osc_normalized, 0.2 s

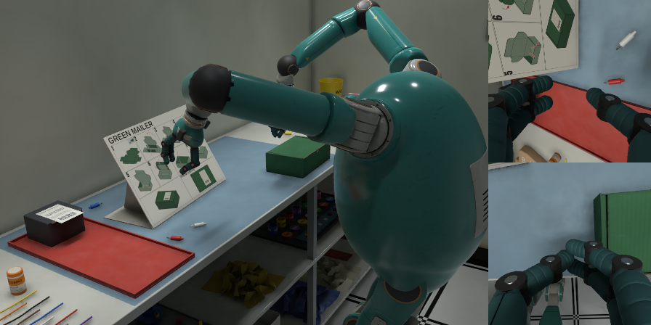R 489 -210 177, 20 2 -98, 0 -100 -2, 0, tips 0 -4 144, 12 4 146, -12 4 146. L 525 261 211, 49 -1 -87, -87 -1 -49, 34, tips 0 26 146, 12 -25 146, -12 -25 147. Base. Camera -415 1280 709, 54 -77 -34, -83 -56 -4

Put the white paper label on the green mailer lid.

[0.000, 0.000, 0.000, 0.000, 0.000, 0.000, 0.99, 0.000, 0.000, 0.000, 0.000, 0.000, 0.000, 0.000, 0.000, 0.000, 0.000, 0.000, 0.000, 0.000, 0.000, 0.000, 0.47, 0.000, 0.000, 0.000, 0.000, 0.000, 0.000, 0.000, 0.000, 0.000, 0.010, 0.152, -0.002]
